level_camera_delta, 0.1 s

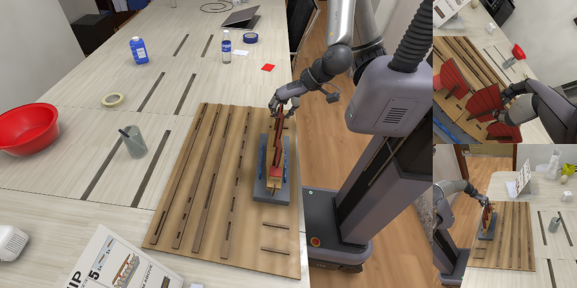R 177 455 542, -4 100 1, -98 -4 19, 19, tips 12 24 104, 19 55 105, 5 55 105, -8 34 53. Base. Camera 711, -4 73 69, 100 5 0

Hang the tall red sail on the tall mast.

R505480515500500500502t500500500i500500500m500500500r500500501 B500500500
